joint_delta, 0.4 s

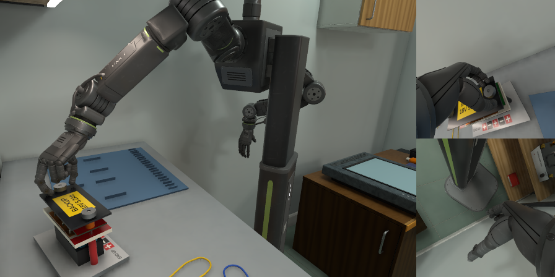R joints -58 10 -2 132 3 -72 -75, 86 -249 805, -5 -60 -80, 10 79 -60, 81, tips 13 -10 103, 18 89 104, 3 90 105, -11 90 102, -24 88 86. L joints 53 115 -96 99 49 -42 100, 207 704 991, 0 0 -100, -12 -99 0, 38, tips 12 -14 104, 20 -65 105, 5 -64 106, -8 -34 56, -18 -33 50. Torso joints 839. Base. Camera -321 1051 1285, 43 -85 -31, -89 -46 3

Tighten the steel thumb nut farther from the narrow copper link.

Rt500500500 L523399561413636187743500t500500500m500500500r500500500l500500499 B500500500
